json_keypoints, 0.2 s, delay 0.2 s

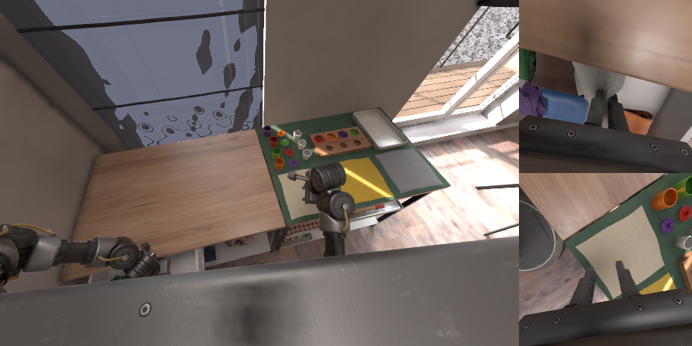R 419 -214 893, 24 4 -97, 95 -19 23, 34. L 223 390 669, -2 14 -99, 13 -98 -14, 9. Base. Head -6 57. Camera 119 -7 1533, 54 -5 -84, -10 -99 0
{"right": {"points": [390.1, -218.5, 1008.9, 393.8, -209.2, 886.4, 445.0, -219.2, 898.9]}, "left": {"points": [225.6, 373.2, 787.6, 225.0, 376.0, 666.7, 221.1, 404.7, 670.9]}, "base": [0.0, 0.0, 0.000], "head": [-0.100, 1.000]}

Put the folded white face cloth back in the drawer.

{"right": {"points": [390.1, -218.6, 1009.1, 393.7, -209.3, 886.6, 445.0, -219.2, 899.1]}, "left": {"points": [227.0, 361.1, 783.3, 226.5, 368.8, 662.9, 223.1, 393.5, 667.2]}}
